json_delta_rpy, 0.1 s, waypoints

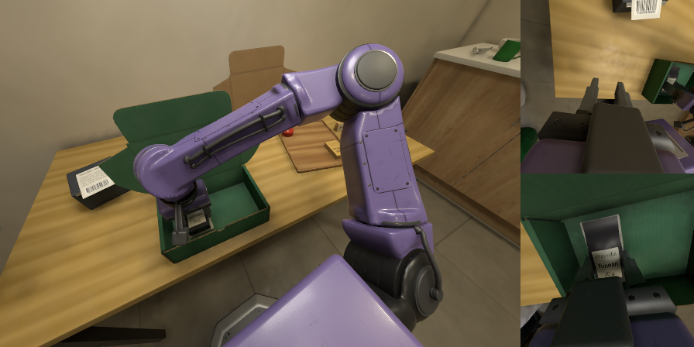R 398 -25 44, 17 -2 -98, -13 -99 0, 52. L 455 278 181, 15 -22 -96, -11 -97 21, 32. Base. Head -33 47. Camera 117 -43 451, 57 -37 -73, -54 -84 0

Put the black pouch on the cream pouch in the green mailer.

{"right": {"position": {"x": -1.2, "y": -0.4, "z": 0.5}, "rotation": {"roll": 0.0, "pitch": -0.3, "yaw": 0.1}, "grip": 0.76}, "left": {"position": {"x": -0.2, "y": -0.8, "z": -0.5}, "rotation": {"roll": 0.3, "pitch": -0.3, "yaw": 0.2}}, "base": {"forward": -0.1, "left": 0.0, "turn_left": 0.0}, "head": {"pan": 0.2, "tilt": 0.0}}
